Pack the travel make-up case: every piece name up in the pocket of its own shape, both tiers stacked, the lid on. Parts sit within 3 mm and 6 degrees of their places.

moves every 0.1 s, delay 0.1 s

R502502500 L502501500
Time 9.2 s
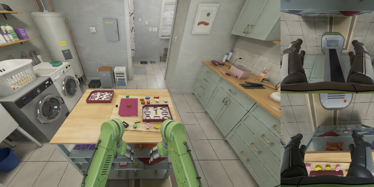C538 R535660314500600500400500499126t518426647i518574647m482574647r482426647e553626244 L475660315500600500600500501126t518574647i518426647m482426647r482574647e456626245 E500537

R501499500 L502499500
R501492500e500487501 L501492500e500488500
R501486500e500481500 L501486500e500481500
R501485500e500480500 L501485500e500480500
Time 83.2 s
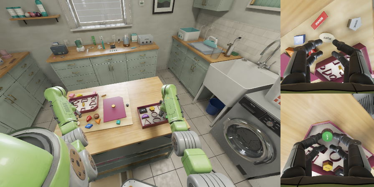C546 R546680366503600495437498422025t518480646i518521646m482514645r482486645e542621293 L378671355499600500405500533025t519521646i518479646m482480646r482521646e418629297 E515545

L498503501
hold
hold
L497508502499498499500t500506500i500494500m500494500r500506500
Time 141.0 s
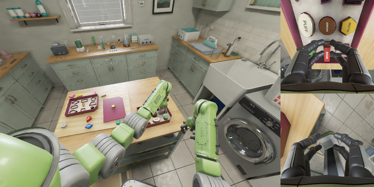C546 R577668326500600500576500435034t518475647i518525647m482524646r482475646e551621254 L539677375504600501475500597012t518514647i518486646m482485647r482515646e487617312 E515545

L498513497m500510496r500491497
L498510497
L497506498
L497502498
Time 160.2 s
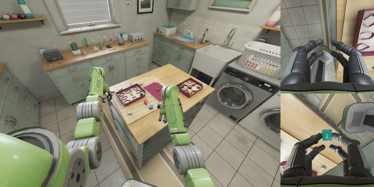C545 R543664355500600501475501403022t518481646i518519646m482513645r482486645e555625286 L432663398500600501588500548022t518519647i518481646m482481647r482519647e450605325 E515545

B495569433
B496570434
L504499502 B496570434
B495570434
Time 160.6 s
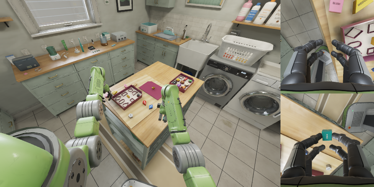C546 R545665352501600499475499403022t518481646i518519646m482513645r482486645e560623279 L435666395501600499588499548022t518519647i518481646m482481647r482519647e455603318 E515545

L507494491 B493569434
B492569435
L501500499 B492569435
B493569436
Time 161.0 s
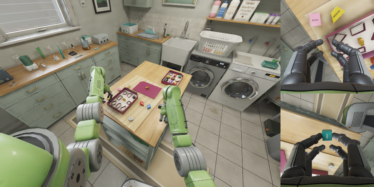C545 R545664352500600501475500403022t518481646i518519646m482513645r482486645e557624281 L434663395500600501588500548022t518519647i518481646m482481647r482519647e452605319 E515545

B494568437
B495567438
B496565438
B495564439
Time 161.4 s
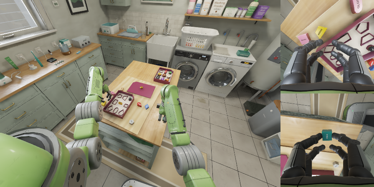C546 R541665350500600499475499403022t518481646i518519646m482513645r482486645e551623276 L430665393500600499588500548022t518519647i518481646m482481647r482519647e447603315 E515545

B494563441
B493561443
B493559444
B494558445
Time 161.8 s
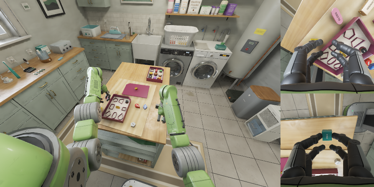C546 R539664350501600500475500403022t518481646i518519646m482513645r482486645e551623278 L428664393500600501588499548022t518519647i518481646m482481647r482519647e446604317 E515545

B495557446
B495555448
B495553450
B494551452
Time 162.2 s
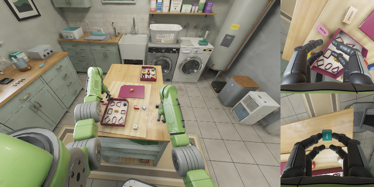C546 R540665350500600499475499403022t518481646i518519646m482513645r482486645e550623276 L429665393500600500588500548022t518519647i518481646m482481647r482519647e446604315 E515545

B494549454
B495546457
B495544459
B495541461
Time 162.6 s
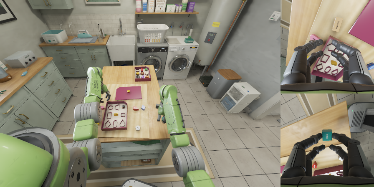C546 R540665350500600500475500403022t518481646i518519646m482513645r482486645e550623277 L429664393500600500588500548022t518519647i518481646m482481647r482519647e446604316 E515545

B496539462
B498537464
B499535467
B500532470
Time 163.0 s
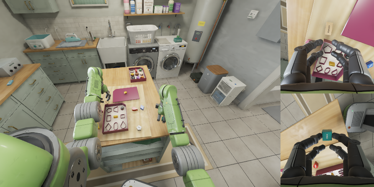C545 R538664353500600501475501403022t518481646i518519646m482513645r482486645e547623282 L427663396500600501588500548022t518519647i518481646m482481647r482519647e443604322 E515545

B499530473
B497526477
B495522480
B495518482
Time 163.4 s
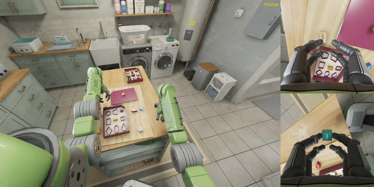C546 R537665354500600499475500403022t518481646i518519646m482513645r482486645e546623283 L426665397500600500588500548022t518519647i518481646m482481647r482519647e442603323 E515545

B496515485
B496512488
L500503505 B497509491
B498507493
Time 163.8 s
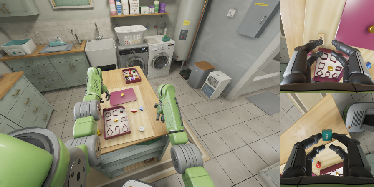C545 R537664354500600500475500403022t518481646i518519646m482513645r482486645e545623284 L426664397500600501588500548022t518519647i518481646m482481647r482519647e441604325 E515545

B500504496
L498504505
hold
hold
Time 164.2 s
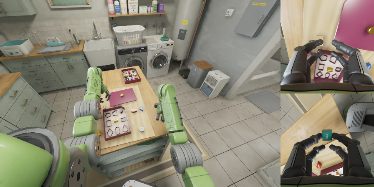C545 R537665354500600500475500403022t518481646i518519646m482513645r482486645e545623283 L426664397500600500588500548022t518519647i518481646m482481647r482519647e441603325 E515545

hold
hold
hold
L498504505
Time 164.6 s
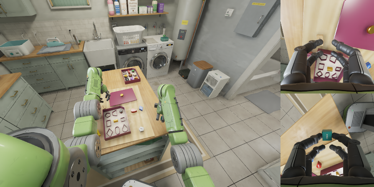C545 R537665354500600500475500403022t518481646i518519646m482513645r482486645e544623284 L426664397500600501588500548022t518519647i518481646m482481647r482519647e440603325 E515545

hold
hold
hold
R499502502 L497502502t500504500i500496500m500496500r500504500
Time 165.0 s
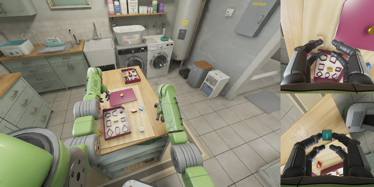C545 R537665354500600500475500403022t518481646i518519646m482513645r482486645e544623283 L426664397500600500588500548022t518519647i518481646m482481647r482519647e440603325 E515545

L494503499t500508500i500492500m500492500r500508500
L489506496t500507500m500493500r500507500
L486510494
L486516494
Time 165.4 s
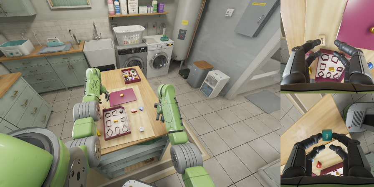C545 R537665354500600500475500403022t518481646i518519646m482513645r482486645e544623284 L423665395500600501588500548036t518526647i518474646m482475647r482525647e440604323 E515545

L489521495
L494523498
L497521502
L498518504
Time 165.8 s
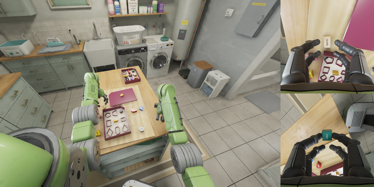C545 R537665354500600500475500403022t518481646i518519646m482513645r482486645e544623284 L420672392500600500588500548037t518527647i518473646m482474647r482526647e438608321 E515545

L498514504
L499511503
L499508503
hold
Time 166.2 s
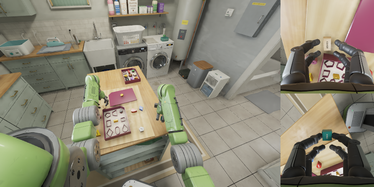C545 R537665354500600500475500403022t518481646i518519646m482513645r482486645e544623284 L420676392500600500588500548037t518527647i518473646m482474647r482526647e438610321 E515545

hold
L499504504
hold
hold
hold
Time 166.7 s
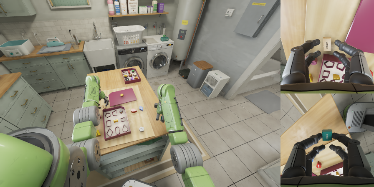C545 R537665354500600500475500403022t518481646i518519646m482513645r482486645e544623284 L420676392500600500588500548037t518527647i518473646m482474647r482526647e438611321 E515545

hold
L498503504
L498504505
L497505507
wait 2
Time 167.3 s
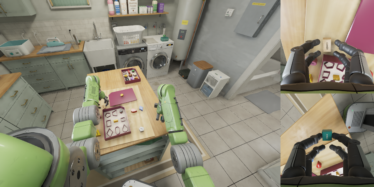C545 R537665354500600500475500403022t518481646i518519646m482513645r482486645e544623284 L420677393500600500588500548037t518527647i518473646m482474647r482526647e438610322 E515545

hold
hold
L499510503499498500500
L500516502499496500500
L500518502
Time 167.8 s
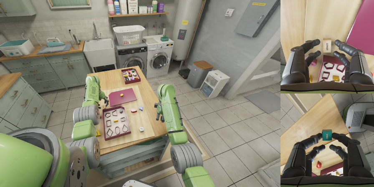C545 R537665354500600500475500403022t518481646i518519646m482513645r482486645e544623284 L420679393500600500587500550037t518527647i518473646m482474647r482526647e438610322 E515545

L499515503
L499510504
hold
L499504504
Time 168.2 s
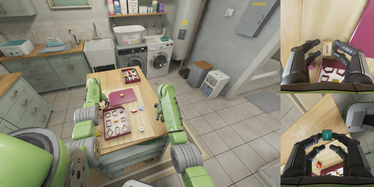C545 R537665354500600500475500403022t518481646i518519646m482513645r482486645e544623284 L420682392500600500586500551037t518527647i518473646m482474647r482526647e438612322 E515545

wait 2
L498503504
Lt500497500i500502500m500503500r500497500
Lt500495500i500508500m500505500r500495500
Lt500495500i500505500m500505500r500495500
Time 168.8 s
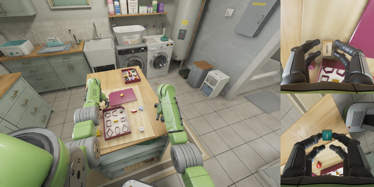C545 R537665354500600500475500403022t518481646i518519646m482513645r482486645e544623284 L420683392500600500586500551037t518526647i518473646m482474647r482526647e438612322 E515545

Lt500495500i500505500m500505500r500495500
Lt500495500i500505500m500505500r500495500
Lt500498499i500503499m500503499r500497499
Lt500496498i500507498m500507498r500493498
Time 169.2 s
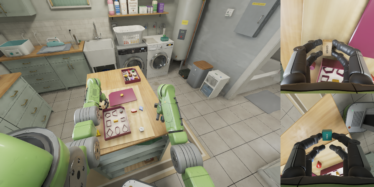C545 R537665354500600500475500403022t518481646i518519646m482513645r482486645e544623284 L420683392500600500586500551024t518520647i518480647m482480647r482520647e438612322 E515545

hold
L499502504m500506498
R499503504 L499497504
R499503505 L499491504
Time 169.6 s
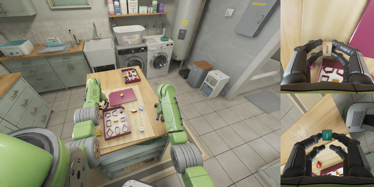C545 R537665354500600500475500403022t518481646i518519646m482513645r482486645e544623284 L420682392500600500586500551022t518519646i518481646m482481646r482519646e438612322 E515545

R499503506 L499481503
L499472503
L504469501
L511473498499502500500
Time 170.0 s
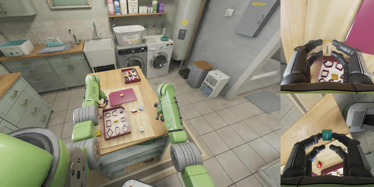C545 R537665355500600500475500403022t518481646i518519646m482513645r482486645e544623285 L420674392500600500586500551022t518519646i518481646m482481646r482519646e438610321 E515545

L523483493499504500500
L535492489499506500500
L547500484499508500500
L556501481500510500500
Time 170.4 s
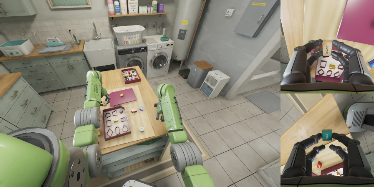C545 R537665355500600500475500403022t518481646i518519646m482513645r482486645e544623285 L429665389500600500588500547022t518519646i518481646m482481646r482519646e443609317 E515545

L561503478499511499500
R499502503 L562503477499511499500
L561503478499510499500
L557503479499509500500
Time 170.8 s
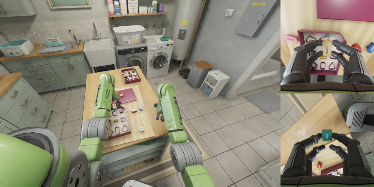C545 R536665355500600500475500403022t518481646i518519646m482513645r482486645e544623285 L453665379500600500594500533022t518519646i518481646m482481646r482519646e453613306 E515545

L547503484499507499500
L536503488499505499500
L522503493
L512503497
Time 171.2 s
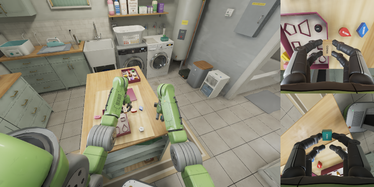C545 R536665356500600500475500403022t518481646i518519646m482513645r482486645e544623285 L473665372500600500597500523022t518519646i518481646m482481646r482519646e460615299 E515545

hold
L501502503
hold
hold
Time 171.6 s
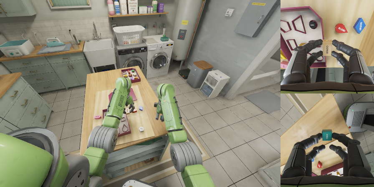C545 R536665356500600500475500403022t518481646i518519646m482513645r482486645e544623285 L476665370500600500597500523022t518519646i518481646m482481646r482519646e462616299 E515545

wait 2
R499503503
R498504504
R498504506
hold
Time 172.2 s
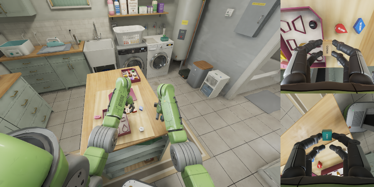C545 R536665356500600500475500403022t518481646i518519646m482513645r482486645e544623285 L476665370500600500597500523022t518519646i518481646m482481646r482519646e461616299 E515545

hold
hold
hold
B500500501
B500500507
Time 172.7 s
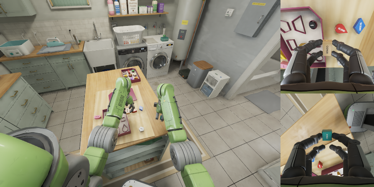C545 R536665356500600500475500403022t518481646i518519646m482513645r482486645e544623286 L476665370500600500597500523022t518519646i518481646m482481646r482519646e462616299 E515545

B501500519
B502500535
B503500549
B504500560
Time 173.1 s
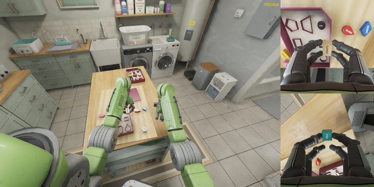C545 R536665357500600500475500403022t518481646i518519646m482513645r482486645e544623285 L476665371500600500597500523022t518519646i518481646m482481646r482519646e462616300 E515545

B504500568
B505500575
B505500578
B505500578
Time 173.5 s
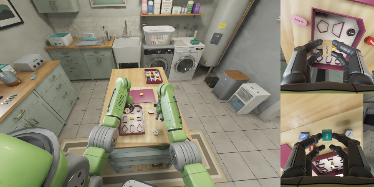C545 R536665356500600500475500403022t518481646i518519646m482513645r482486645e545623284 L476665370500600500597500523022t518519646i518481646m482481646r482519646e463616299 E515545

B504500576
B504500570
B504500562
B503500551
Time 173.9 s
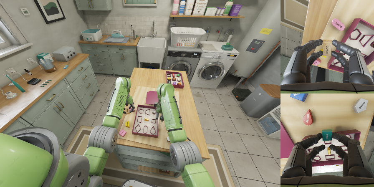C545 R536665356500600500475500403022t518481646i518519646m482513645r482486645e545623284 L476665370500600500597500523022t518519646i518481646m482481646r482519646e463616299 E515545

B503500539
B505500526
hold
hold
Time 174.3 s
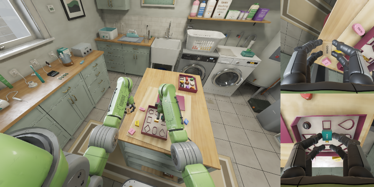C545 R541665357501600500475500403022t518481646i518519646m482513645r482486645e552623286 L481665371501600500597499523022t518519646i518481646m482481646r482519646e470616300 E515545

hold
hold
hold
hold
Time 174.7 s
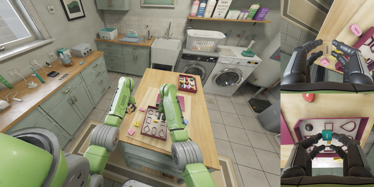C545 R541666358500600500475500403022t518481646i518519646m482513645r482486645e549623287 L481665371500600500597500523022t518519646i518481646m482481646r482519646e467616301 E515545

hold
hold
R502504504
hold
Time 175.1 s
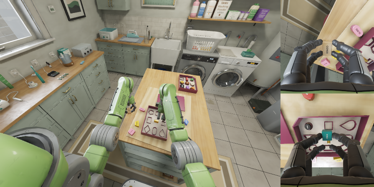C545 R541666358500600500475500403022t518481646i518519646m482513645r482486645e551623288 L481665372500600500597500523022t518519646i518481646m482481646r482519646e469616302 E515545

L503501502
R502503501
R503505500
R504511498500500501500
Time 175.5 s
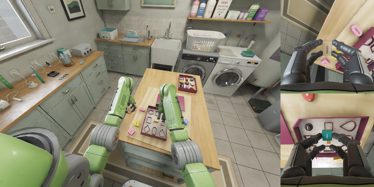C545 R541666358500600500475500403022t518481646i518519646m482513645r482486645e550623288 L481665372500600500597500523022t518519646i518481646m482481646r482519646e468616301 E515545

R506518497501501501500
R506522498
R504521500
R501517502
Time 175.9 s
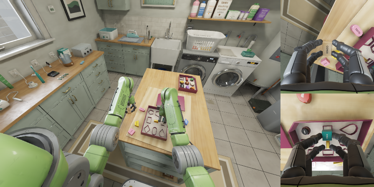C545 R543672356499600501474501404022t518481646i518519646m482513645r482486645e552627285 L481665372500600500597500523022t518519646i518481646m482481646r482519646e468616301 E515545

R500513502
R500508503
R501506502
hold
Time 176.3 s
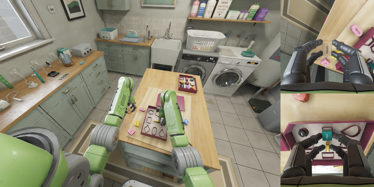C545 R543675356499600501474501403022t518481646i518519646m482513645r482486645e552629284 L481665372500600500597500523022t518519646i518481646m482481646r482519646e468616301 E515545

hold
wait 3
R502503503
hold
hold
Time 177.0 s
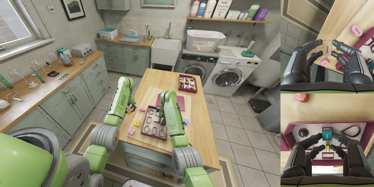C545 R543676356499600501474501403022t518481646i518519646m482513645r482486645e552629284 L481665372500600500597500523022t518519646i518481646m482481646r482519646e468616301 E515545

R501504502
R501508502500499501500
R500513502
R500515502
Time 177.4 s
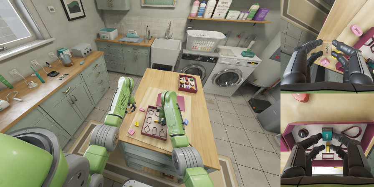C545 R543677356499600501475501403022t518481646i518519646m482513645r482486645e552630284 L481665372500600500597500523022t518519646i518481646m482481646r482519646e468616301 E515545

R501513502
R501508502
hold
R501504502
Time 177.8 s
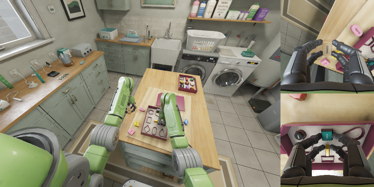C545 R543680356499600501475501403022t518481646i518519646m482514645r482486645e552631283 L481665372500600500597500523022t518519646i518481646m482481646r482519646e468616301 E515545

hold
hold
hold
Rt500503499i500497499
Rt500501500i500499500
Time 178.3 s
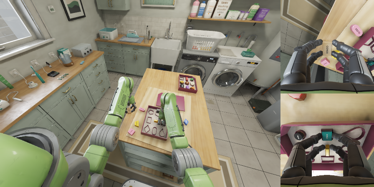C545 R543680356499600501475501403022t518481646i518519646m482514645r482486645e552631283 L481665372500600500597500523022t518519646i518481646m482481646r482519646e468616301 E515545

Rt500499500i500501500m500501500r500499500
Rt500498500i500501500m500502500r500498500
Rt500497500i500502500m500503500r500497500
Rt500497500i500503500m500504500r500496500
Rt500498500i500502500m500504500r500496500
